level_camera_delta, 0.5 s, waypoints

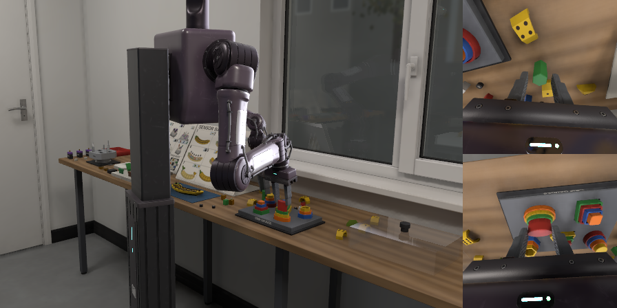R 182 461 1538, 13 99 12, -67 0 74, 41. L 142 505 1828, 16 98 6, -37 0 93, 39. Base. Camera 556, 0 19 98, 100 -1 0

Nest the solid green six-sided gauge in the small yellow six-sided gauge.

R501523500501499500515 L500500500501500499461 B500500500
